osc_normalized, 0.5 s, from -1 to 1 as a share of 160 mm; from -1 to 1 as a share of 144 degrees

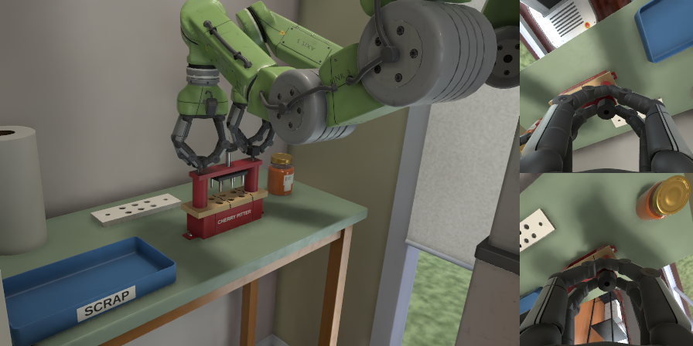R 478 -20 974, 0 0 -100, -49 -87 0, 0, tips 18 -7 142, 18 3 140, -18 20 146, -18 -19 146. L 448 142 974, 0 0 -100, 48 87 0, 0, tips 18 8 142, 18 -3 140, -18 -19 146, -18 20 146. Base. Camera -201 660 1246, 65 -68 -33, -71 -70 6

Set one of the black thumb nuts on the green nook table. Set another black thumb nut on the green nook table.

[0.000, 0.000, 0.000, 0.000, 0.000, 0.000, 0.97, 0.000, -0.038, 0.013, 0.000, 0.046, 0.024, 0.000, 0.054, 0.032, 0.000, -0.057, 0.033, 0.000, 0.000, 0.000, 0.000, 0.000, 0.000, 0.71, 0.000, 0.124, 0.053, 0.000, -0.170, 0.085, 0.000, -0.173, 0.087, 0.000, 0.172, 0.087, 0.000, 0.000, 0.000]
